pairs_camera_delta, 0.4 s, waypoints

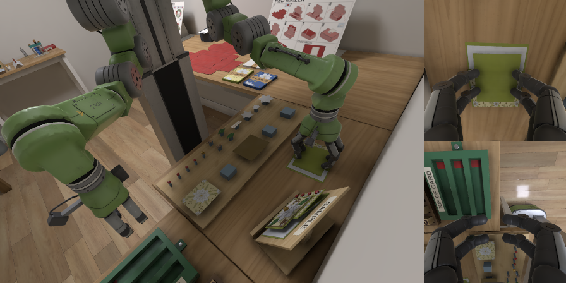R -186 172 465, 20 70 68, -70 -38 60, 22, tips 18 -19 131, 18 19 130, -18 19 131, -18 -19 130. L 303 43 608, 18 72 67, -76 -33 57, 55, tips 18 36 147, 18 -35 146, -18 -36 146, -18 37 146. Base. Camera 1312, -18 -72 -67

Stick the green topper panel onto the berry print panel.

R: position x=+1 y=+1 z=-1 rotation rx=+0.1 ry=+0.0 rz=+0.0 grip=-1 thumb thumb_x=+0 thumb_y=-1 thumb_z=+0 index index_x=+0 index_y=+0 index_z=+0 middle middle_x=+0 middle_y=+0 middle_z=-1 ring ring_x=+0 ring_y=+0 ring_z=+0 | L: position x=-8 y=-15 z=-10 rotation rx=+0.1 ry=-0.2 rz=+0.2 grip=+27 thumb thumb_x=+0 thumb_y=+14 thumb_z=+0 index index_x=+0 index_y=-18 index_z=+0 middle middle_x=+0 middle_y=-16 middle_z=+1 ring ring_x=+0 ring_y=+14 ring_z=+1 | base forward=+0 left=+0 turn_left=+0.0
